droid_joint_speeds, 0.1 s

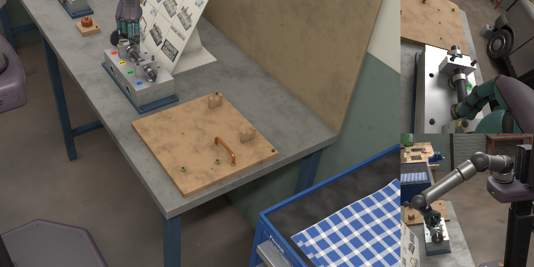R joints -45 73 -39 58 17 88 138, 556 176 116, 0 0 -100, -55 -83 0, 21, tips 15 29 124, 23 65 125, 6 66 126, -10 40 66, -21 39 60. Torso joints 852. Base. Camera -12 -1066 971, 41 60 -69, 84 -53 3

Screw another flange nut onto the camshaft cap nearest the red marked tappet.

[-0.43, -0.28, -0.01, 0.76, -0.58, -1.08, -1.07, 0.81, 0.000, 0.000, 0.000, 0.000, 0.000, 0.000, 0.000, 0.000, 0.000, 0.000, 0.000, 0.000, 0.000, 0.000, 0.000, 0.000, 0.000, 0.000, 0.00]
